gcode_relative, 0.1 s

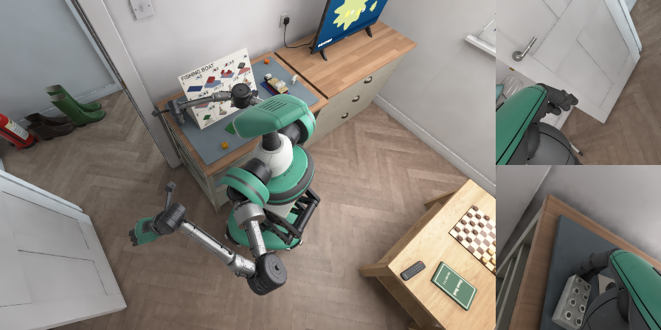R 686 -28 31, -4 -6 -100, 78 -63 0, 80, tips 15 -1 124, 24 95 126, 6 95 126, -10 40 66, -21 39 60. L 245 500 265, 0 1 -100, -77 -64 0, 96, tips 15 12 123, 21 -106 124, 4 -106 125, -13 -107 122, -28 -104 102. Base. Camera -73 468 1054, 23 -41 -88, -83 -56 4

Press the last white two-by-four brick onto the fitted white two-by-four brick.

T1 G91 G1 X0.0 Y0.0 Z0.0 A0.0 B0.0 C0.0 S73.9
T1 M100 (thumb) 0.0 4.0 0.0
T1 M100 (index) 0.0 -3.6 0.0
T1 M100 (middle) 0.0 -4.1 0.0
